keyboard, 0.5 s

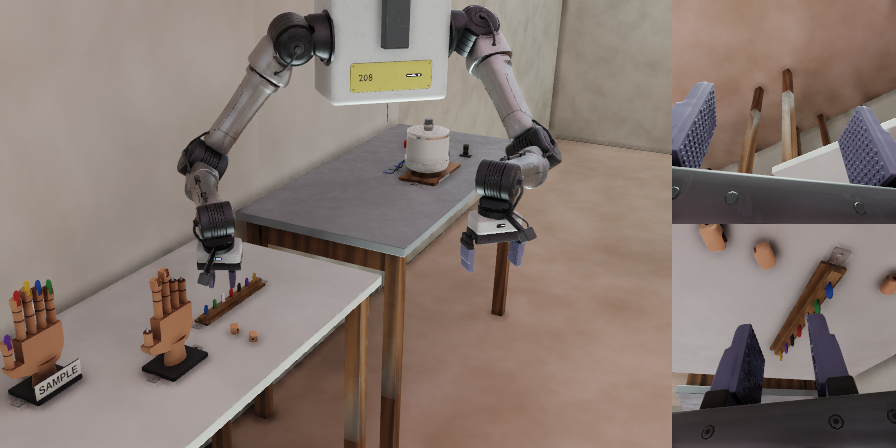R -254 786 1588, -1 95 31, -100 -1 -1, 36. L 316 668 1436, 0 100 0, -96 0 -27, 94. Camera 1719, 0 38 93, 100 0 0

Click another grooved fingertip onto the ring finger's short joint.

R> d15 f82 w22 i19 q9 j2
